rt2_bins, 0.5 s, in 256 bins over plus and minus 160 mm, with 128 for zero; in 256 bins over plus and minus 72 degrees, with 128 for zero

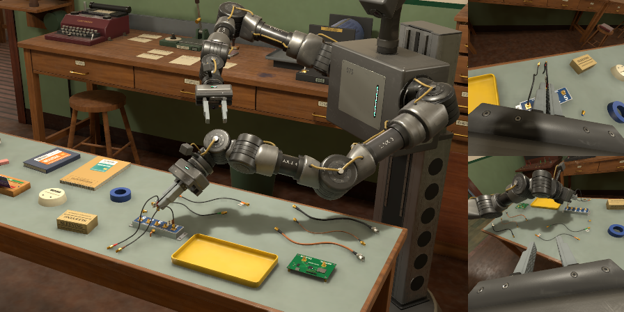R 570 -115 193, 30 83 -47, 94 -34 0, 40. L 839 136 88, 82 9 -57, 10 -99 0, 3. Camera 1331 1505 849, -42 -82 -40, -89 45 2

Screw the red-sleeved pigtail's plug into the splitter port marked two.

0 128 128 128 128 128 128 162 118 131 109 128 128 127 255
